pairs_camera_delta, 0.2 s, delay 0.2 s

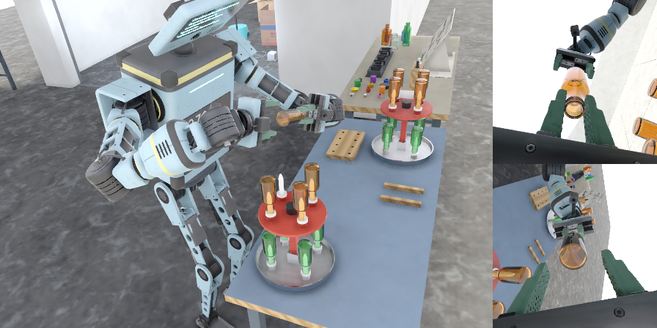R 66 -117 1051, 60 -18 78, 9 -95 -29, 66. L 152 -137 1160, -60 17 -79, -11 95 29, 22. Base. Camera 995, -11 -83 -54

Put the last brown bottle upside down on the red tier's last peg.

R: position x=+36 y=-6 z=+43 rotation rx=+0.1 ry=+0.8 rz=+0.4 | L: position x=+0 y=+0 z=+0 rotation rx=-0.1 ry=-0.2 rz=+0.4 grip=-22 | base forward=+0 left=+0 turn_left=+0.0
